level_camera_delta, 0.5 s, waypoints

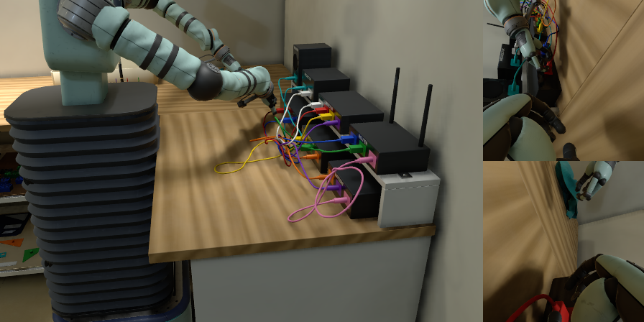R 105 496 1455, 47 86 18, 0 -20 98, 19, tips 14 18 91, 14 61 91, 5 36 62. L -6 459 1676, 45 85 29, -55 0 84, 8, tips 14 -25 90, 15 -54 92, 6 -37 62. Base. Camera 531, -1 43 90, 100 2 0

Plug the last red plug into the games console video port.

R394430444488486509499t500500500i500500500m500500500 L500500500500500500499t500500500i500500500m500500499 B500500500
